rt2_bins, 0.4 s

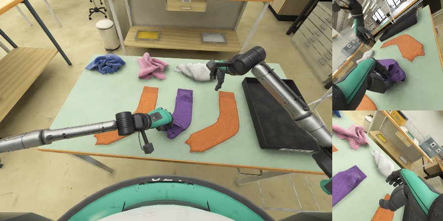R 535 -218 918, 0 0 -100, 100 7 0, 54, tips 15 12 124, 21 81 126, 4 81 125, -13 82 122, -28 84 109. L 358 -6 824, 13 -21 -97, -53 81 -25, 3, tips 16 -35 125, 22 -53 126, 5 -53 126, -13 -48 122, -28 -49 109. Base. Head 0 54. Camera 93 0 1370, 54 0 -84, 0 -100 0

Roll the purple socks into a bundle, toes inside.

0 128 128 128 128 128 128 111 128 128 128 128 128 128 128 128 128 128 128 128 128 128 128 133 119 144 150 143 146 255 128 128 128 128 128 128 128 128 128 128 128 128 128 128 128 128 128 128 128 128
